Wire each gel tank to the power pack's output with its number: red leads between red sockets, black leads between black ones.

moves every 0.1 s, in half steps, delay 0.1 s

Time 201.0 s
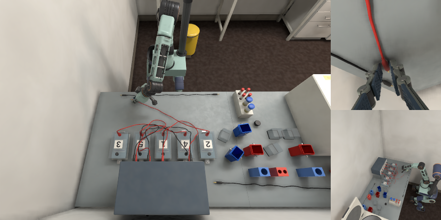C563 R448712381446582519465499406012e504603435

hold
hold
hold
hold
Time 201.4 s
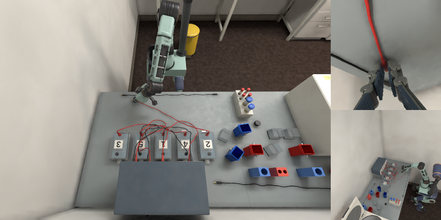C563 R448712381446582520465499406010e504603435

hold
hold
R515480493500492498500
R530456487500484498500
R543432480500476500500
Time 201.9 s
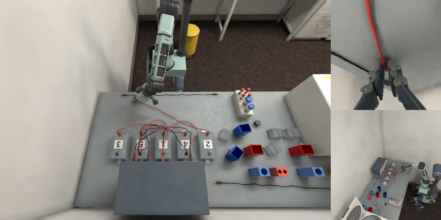C563 R451708380446582516471499404010e503601440

R552426471500468502500
R563428453500458502500
R567440440500452500500
R565454432500446500500
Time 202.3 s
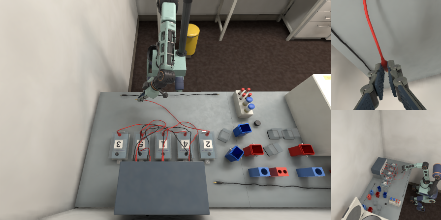C563 R464693370443582499500499400010e503598450

R564464432500444500500
R561468431500444500500
R560470433500446500500
R558472435500446500500
